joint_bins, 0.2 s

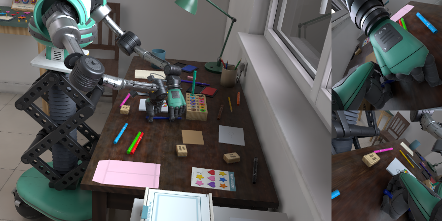R joints 55 53 -78 95 102 -57 -76, 397 -148 -5, -1 0 -100, -21 98 0, 6, tips 18 32 106, 18 61 106, 6 44 71, -9 40 64, -21 39 58. L joints 50 2 -60 63 55 -56 -33, 495 -133 -4, 2 2 -100, -25 97 1, 1, tips 19 -35 106, 20 -56 108, 7 -45 62, -10 -43 56, -22 -42 51. Torso joints 260. Base. Camera 477 -1621 780, -1 90 -44, 100 5 8

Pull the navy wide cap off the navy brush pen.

128 128 128 128 128 128 128 34 128 128 128 128 130 129 128 128 129 128 128 129 128 128 129 128 128 128 128 128 128 128 0 128 128 128 128 128 128 128 128 128 128 128 128 128 128 128 128 128 128 128
